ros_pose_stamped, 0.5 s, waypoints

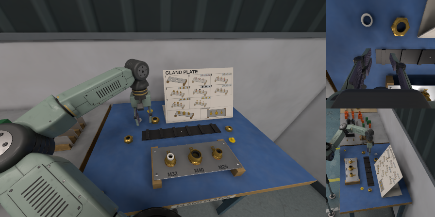R 662 31 960, -1 0 -100, 0 -100 0, 47. Base. Camera 243 -11 1323, 81 -11 -58, -13 -99 0
pose: {position: {x: 0.6616, y: 0.0306, z: 0.9596}, orientation: {x: 1.000, y: 0.001, z: -0.005, w: 0.002}}
gripper: {position: 0.0468}
base: {forward: 0.0000, left: 0.0000, turn_left: 0.000}

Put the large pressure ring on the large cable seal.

pose: {position: {x: 0.7452, y: 0.0689, z: 0.9226}, orientation: {x: 1.000, y: 0.004, z: 0.001, w: 0.001}}
base: {forward: 0.0004, left: -0.0004, turn_left: 0.000}
